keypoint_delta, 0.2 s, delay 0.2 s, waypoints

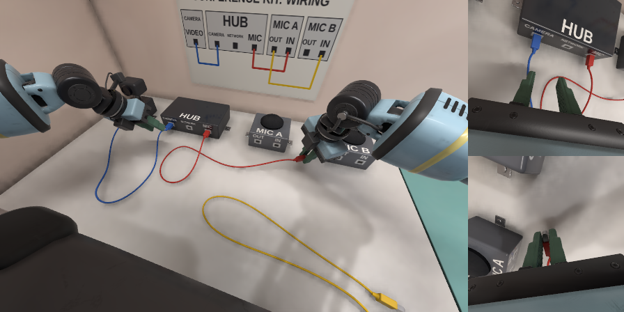R 214 384 337, -7 97 22, 28 23 -93, 12. L -249 346 429, 36 84 41, 92 -26 -29, 36. Base. Camera 438, 0 75 66, 100 0 0

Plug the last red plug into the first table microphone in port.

R507497463449482513453484544 L611496435531477491538496489 B500500499
